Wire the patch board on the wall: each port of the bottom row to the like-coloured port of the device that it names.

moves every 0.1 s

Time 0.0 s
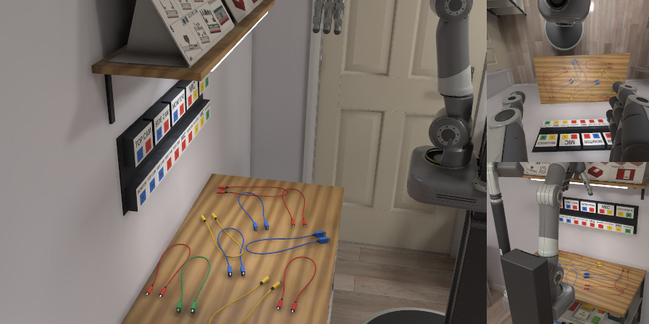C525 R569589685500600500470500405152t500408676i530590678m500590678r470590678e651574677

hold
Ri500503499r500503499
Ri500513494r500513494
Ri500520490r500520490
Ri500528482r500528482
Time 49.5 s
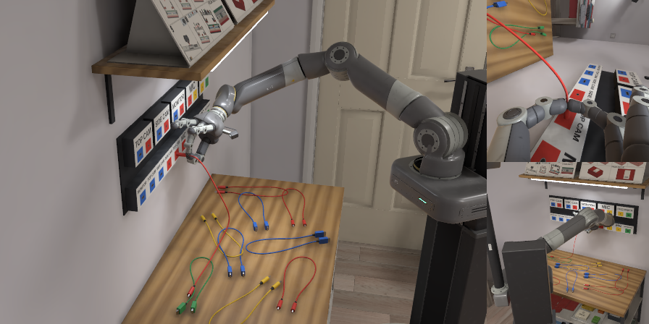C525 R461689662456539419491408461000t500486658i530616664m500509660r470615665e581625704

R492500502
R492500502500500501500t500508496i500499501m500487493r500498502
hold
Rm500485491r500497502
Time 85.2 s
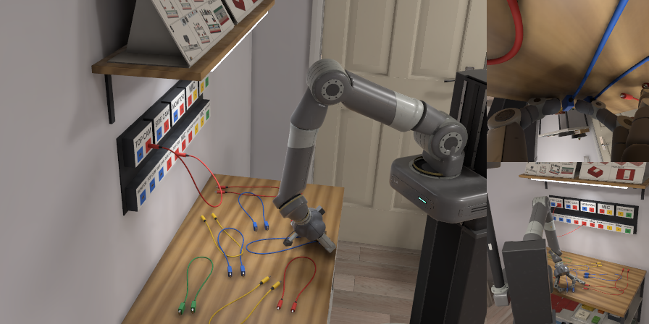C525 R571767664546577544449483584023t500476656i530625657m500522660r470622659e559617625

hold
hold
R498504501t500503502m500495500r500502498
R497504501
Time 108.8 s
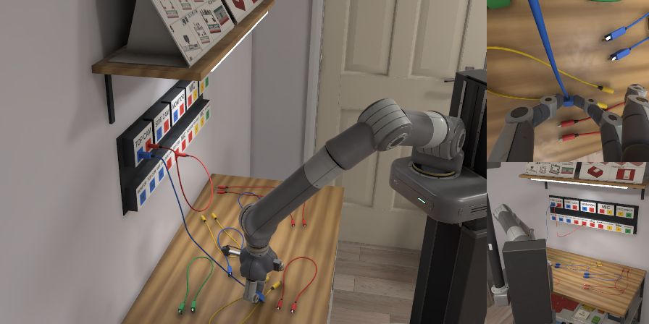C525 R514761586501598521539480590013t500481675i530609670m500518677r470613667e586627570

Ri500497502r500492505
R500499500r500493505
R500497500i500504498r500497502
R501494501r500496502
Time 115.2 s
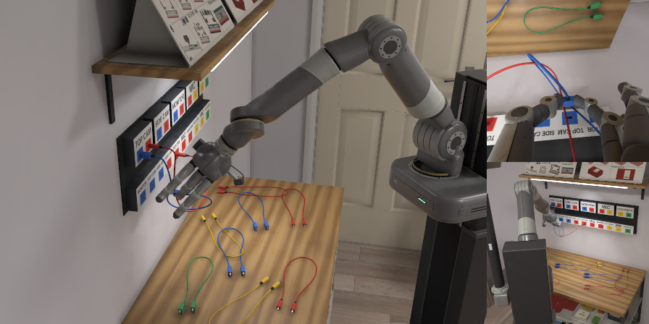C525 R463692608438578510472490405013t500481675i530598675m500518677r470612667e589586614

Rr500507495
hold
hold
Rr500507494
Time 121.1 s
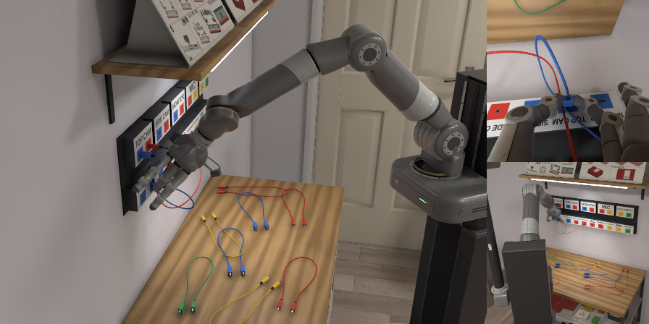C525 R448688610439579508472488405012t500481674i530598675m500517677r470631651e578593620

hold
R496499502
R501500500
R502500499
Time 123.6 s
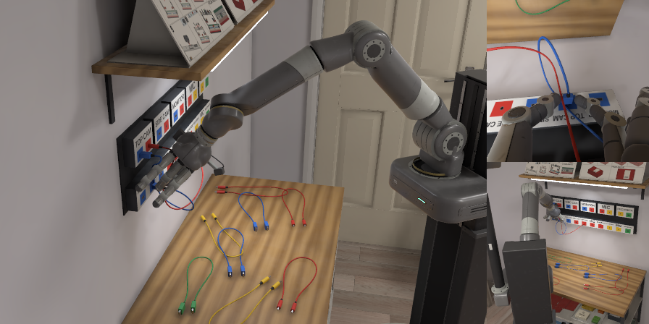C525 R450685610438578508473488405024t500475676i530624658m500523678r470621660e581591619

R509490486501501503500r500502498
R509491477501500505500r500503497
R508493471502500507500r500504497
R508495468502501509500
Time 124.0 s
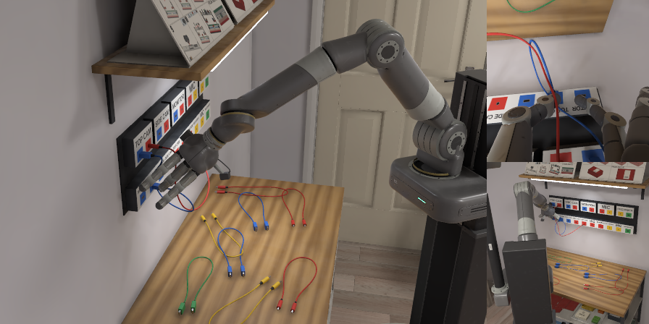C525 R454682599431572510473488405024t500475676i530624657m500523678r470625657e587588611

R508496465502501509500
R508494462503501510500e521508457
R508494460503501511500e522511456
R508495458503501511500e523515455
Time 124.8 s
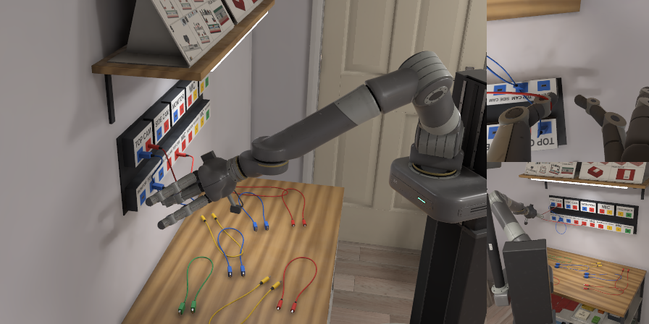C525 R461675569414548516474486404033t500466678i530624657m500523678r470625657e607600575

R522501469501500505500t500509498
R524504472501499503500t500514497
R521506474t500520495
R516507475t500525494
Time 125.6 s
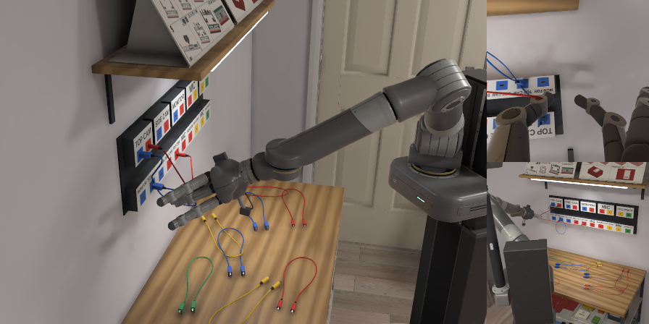C525 R466674567412544515477487404037t500462678i530624657m500523678r470625657e616602568

Rt500537488
R511508474t500537487
Rt500537486
Rt500537485
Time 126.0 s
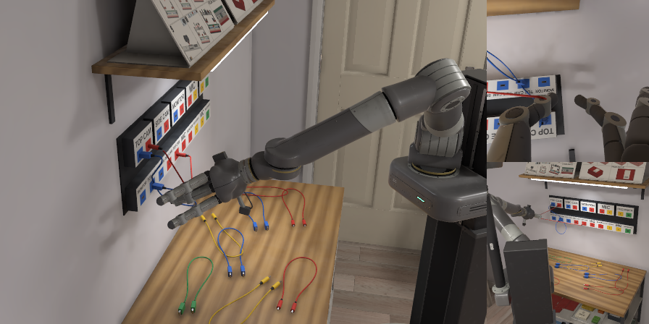C525 R465674568412544515477487404030t500469677i530624657m500523678r470625657e616602568

R512508471t500536485
Rt500535485
Rt500533485
Rt500501500m500501500
Rt500490504m500511503
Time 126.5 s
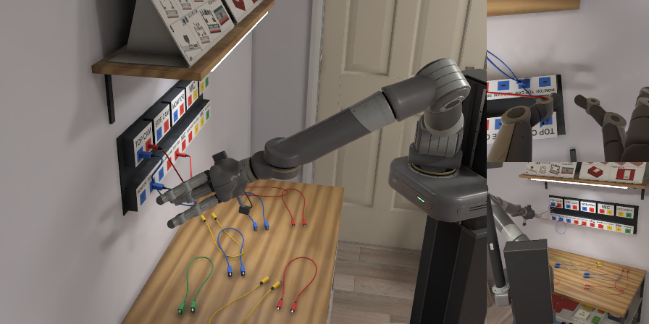C525 R465674569412544516476487404026t500473677i530624657m500523678r470625657e616602568

R512508469t500468507m500534506
Rt500457500m500551503
Rt500463496m500556497
R508507486m500540494
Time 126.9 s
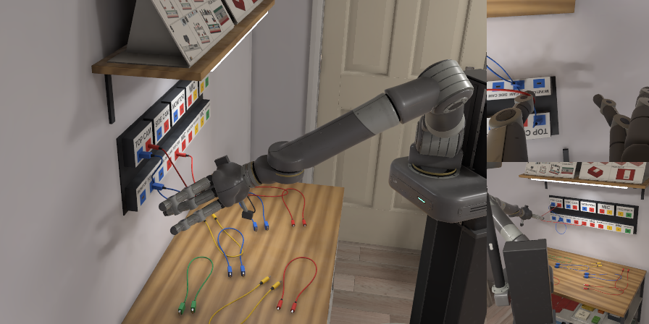C525 R468675562411544514479487403127t500419679i530624657m500569683r470625657e618603567

R504504495t500486496
Rt500493497
R501503499498503500500m500502499
Rt500501499
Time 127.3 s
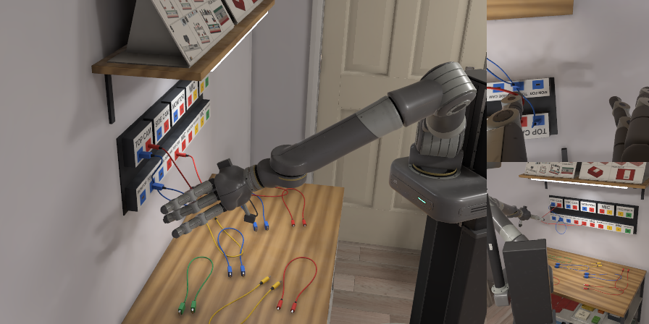C525 R468675561411544515477487404152t500404674i530624657m500590678r470625657e618603566

R500503500t500502500
Rt500503501
R501502498t500503502
Rt500503502
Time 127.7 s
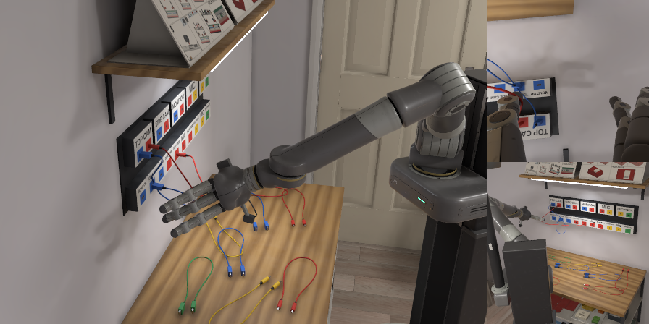C525 R468675562412544515476486404152t500404674i530624657m500590678r470625657e618604566

R502502498t500504502
Rt500504502
Rt500504502m500494500
R503502498m500488500
R506503498t500502501m500489500
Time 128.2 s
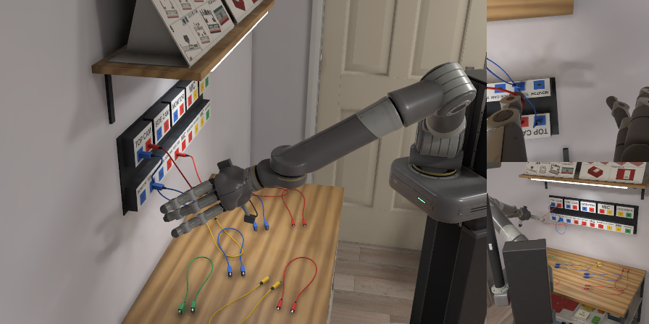C525 R468675561412544516476486404152t500406675i530624657m500584679r470625657e618603566

R513504500499501499500m500490499
R520507506499501497500m500490500
R526513519498501495500m500489500
R529518533498501494500m500488500
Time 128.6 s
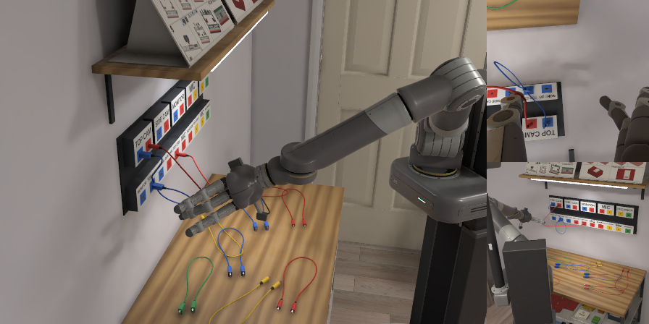C525 R477678567414548514477486404140t500406675i530624657m500569678r470625657e623600567

R531522546497502493500m500489500
R532525554497502491500m500489500
R531525557498501490500m500489500
R530524557498501491500m500489500
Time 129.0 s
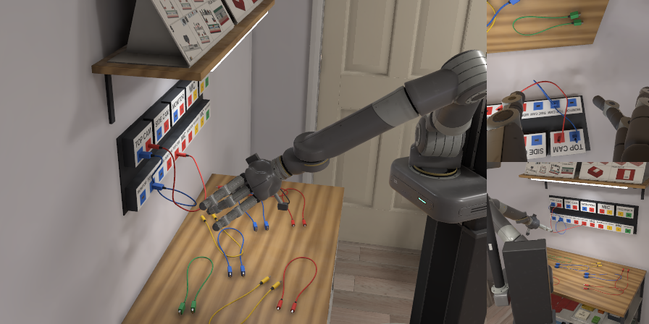C525 R491689590420559513475486404125t500408676i530624657m500556678r470625657e630597569

R530524556498501491500m500488499
R531525556498501490500m500488494
R530524556498500490500m500488489e488491511
R529524556498500491500m500487483e484494510
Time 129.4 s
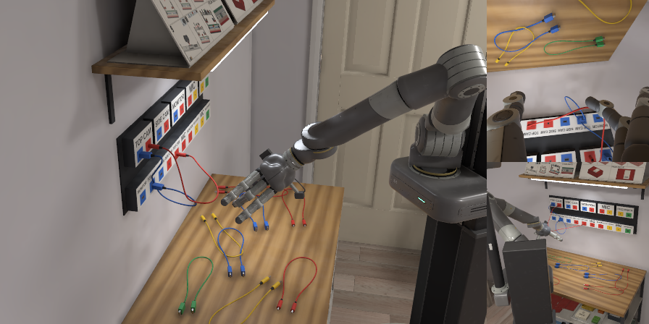C525 R505699614429569511473487405109t500408676i530624657m500540671r470625657e628594571

R529524555498501491500m500489487e477493515
R525523556498501491500m500489492e469493518
R520524557498500491500m500490498e460495521
R513523556498500491500m500494500e454502521
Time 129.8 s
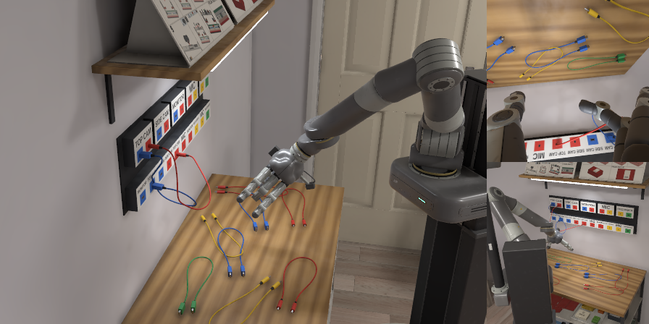C525 R515709636437577509471487405098t500408676i530624657m500529660r470625657e615593578

R506521554498500491500m500495500e451509521
R500520552498500492500t500503501m500498499r500499501e449511525
R494519551498500493500t500514505i500498502m500488494r500497503e449512529
R490518551499500493500t500506500i500500499m500498500r500499500e451515532
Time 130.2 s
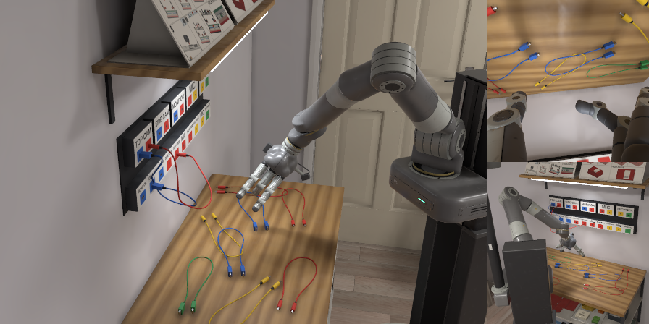C525 R515719661447585506470488405084t500413678i530624658m500520658r470624658e592597589

R487518552499500492500t500509499e453518535
R484519554498501492500t500506497r500502498e453522540
R482520556498501493500t500513498e455526542
R481520559499500493500t500519499e458529545
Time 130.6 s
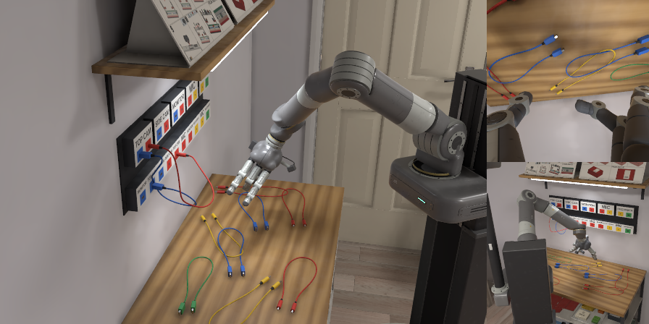C525 R508728685457590504469489406075t500424676i530619662m500522660r470625656e572607606

R481521560499500492500t500523500e462532549
R481521561498500492500t500520500e467534552
R481521562498500493500t500517500e472536552
R481521561499500493500
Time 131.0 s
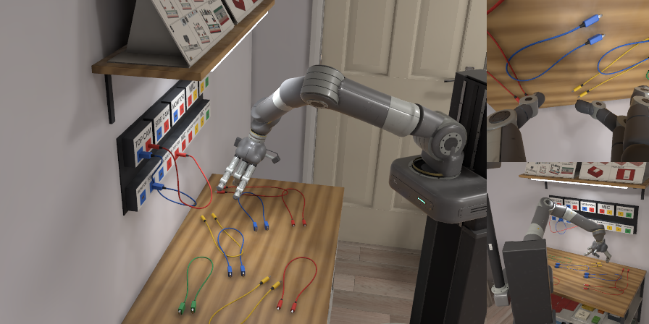C525 R499737712469595501468490406052t500447676i530619662m500522660r470625657e557622629

R481521559499500493500t500505500
R481521555499500494500t500499500
R483522550499500495500t500495500
R486523540499500496500t500492500
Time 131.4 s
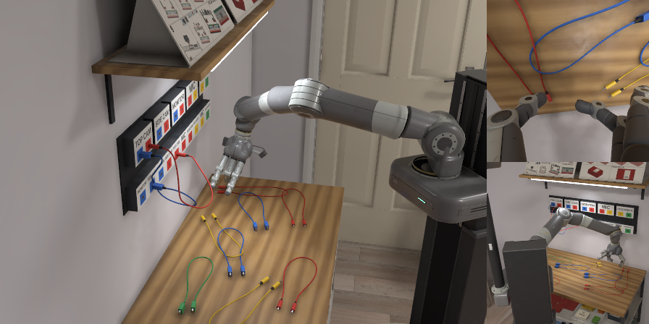C525 R493747736480598498467492406051t500448676i530619662m500522660r470625657e551640654

R490524529500500497500t500491500
R493523516t500493501i500504497m500489495r500497503
R496520506t500481500i500505496m500500501r500499501
R497513501t500492500i500505495m500501501
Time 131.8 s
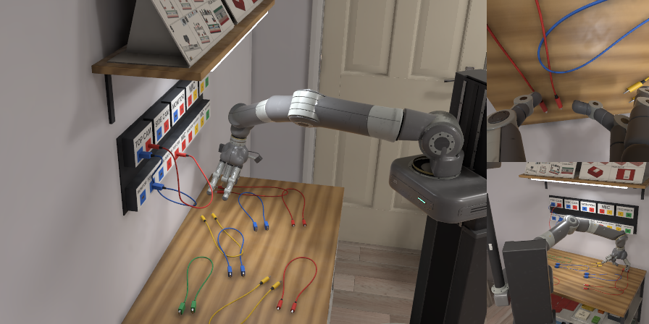C525 R490757742482598498467492406060t500435677i530622659m500518659r470624658e552651666

R499507499t500497499r500501499
Rr500502498
R500500499500500500500
Rt500502500m500501500
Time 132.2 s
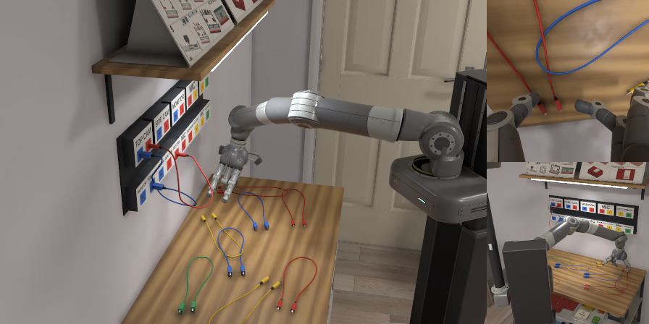C525 R490758742482598498467492406063t500435676i530619662m500522660r470622659e552652666

Rt500505500
Rt500507500
Rt500507500
hold
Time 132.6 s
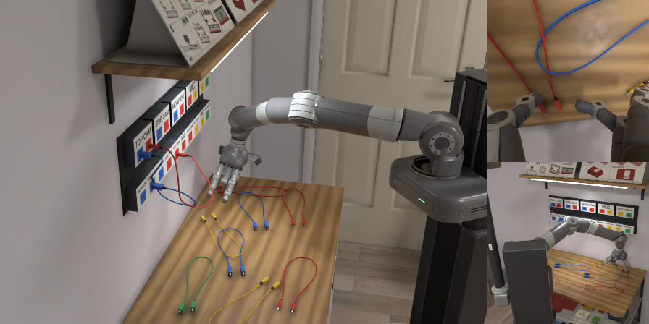C525 R490758742482598498467492406058t500441676i530619662m500522660r470622659e552652666

Rt500503500
R499500500t500502500
R499500501t500501500
Rt500493501m500497499
Rt500504501i500503498m500485493r500499500
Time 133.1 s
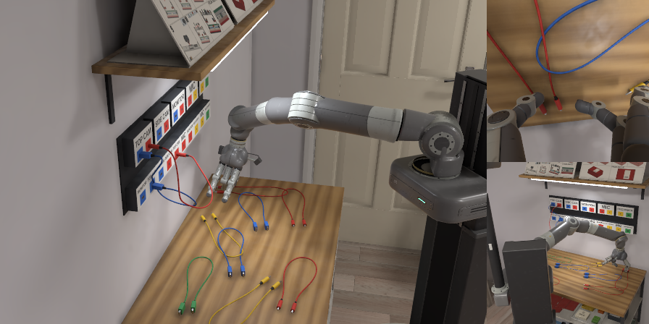C525 R490758742482598498467492406056t500443676i530619662m500522660r470622659e552653666

Rt500492500i500505495m500501500r500503498
Rt500499499i500505495m500504501
Rt500497499
Rt500499499
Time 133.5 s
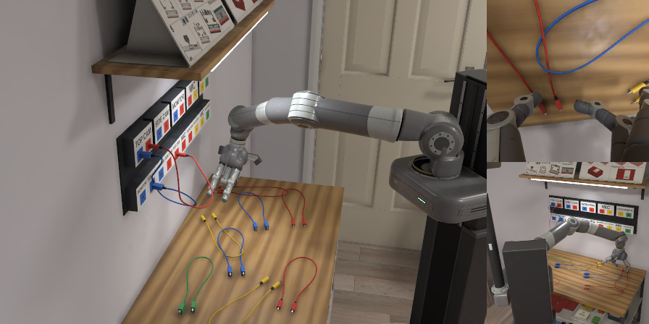C525 R490758742482598498467492406058t500439676i530623658m500520659r470622659e552653666

Rt500498500
Rt500497500
Rt500496502i500498502m500491497r500500499
Rt500512502i500496504m500479490r500497503
Rt500528499i500493506m500471481r500493506
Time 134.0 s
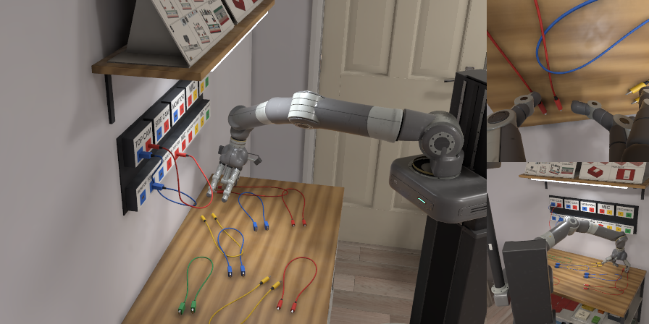C525 R490758742482598498467492406046t500441677i530622659m500510655r470620661e552653666

Rt500531497i500492506m500477485r500492506
Rt500487499i500504497m500517509r500505495
Rt500484499
Rt500482500m500525514
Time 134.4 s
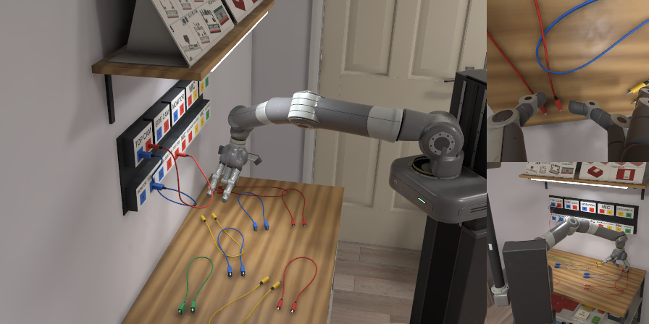C525 R490758742482598498467492406048t500445676i530624658m500516658r470622659e552653666

Rt500491499
Rt500492500
Rt500492500
Rt500493500
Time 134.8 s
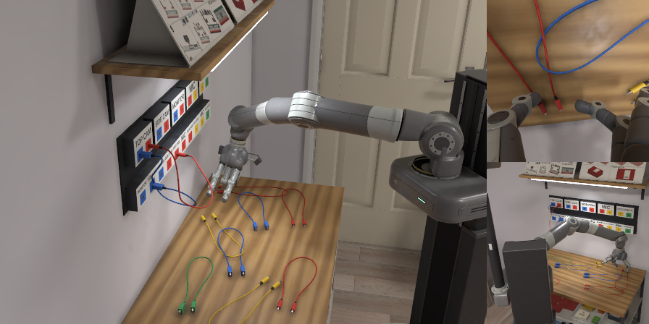C525 R490758742482598498467492406062t500436676i530624658m500522660r470625657e552653666

Rt500492501i500500499m500494497r500499501
Rt500509502i500497502m500482491r500495504
Rt500526500i500494505m500473483r500493506
Rt500533498i500493506m500476484r500492506
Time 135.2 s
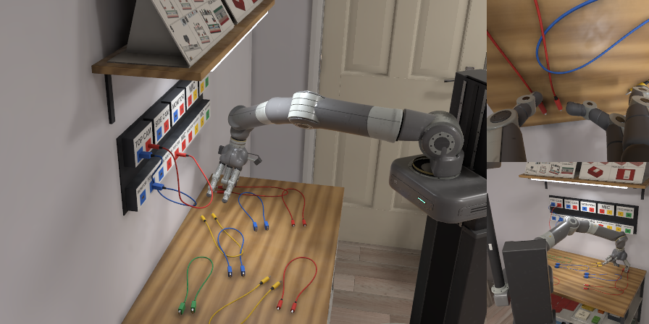C525 R490758742482598498467492406033t500446678i530616664m500502649r470620661e552653666

Rt500489498i500499501m500515508r500498502
Rt500486499i500510491r500506495
Rt500487499
Rt500496499
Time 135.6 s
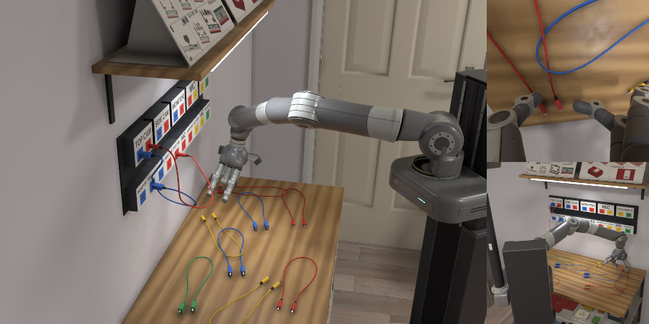C525 R490758742482598498467492406056t500441676i530619662m500520660r470623658e552653666

Rt500497499i500506495m500504501
Rt500494500
Rt500494500
Rt500498500
Rt500501500
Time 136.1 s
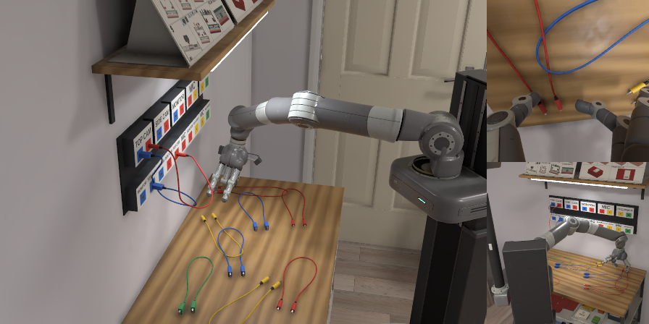C525 R490758742482598498467492406064t500435676i530624658m500522660r470624657e552653666

Rt500503500
Rt500504500
Rt500505500
Rt500505500
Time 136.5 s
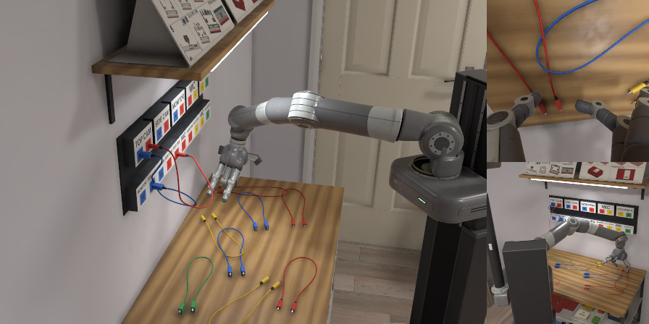C525 R490758742482598498467492406060t500439676i530624658m500522660r470624657e552653666

Rt500504500
Rt500503500
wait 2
Rt500499500
Rt500496501i500499500m500492497r500499501
Rt500510501i500497503m500481490r500495504
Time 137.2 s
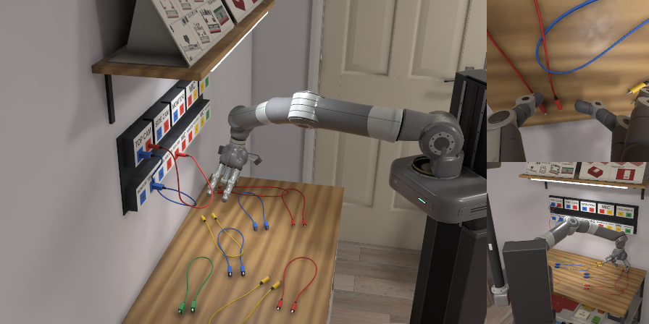C525 R490758742482598498467492406055t500441676i530622659m500519659r470624657e552653666

Rt500524498i500493506m500471482r500493506
Rt500528497i500492506r500492506
Rt500522496i500491507m500488493r500492506
Rt500474500i500507494m500525514r500506495
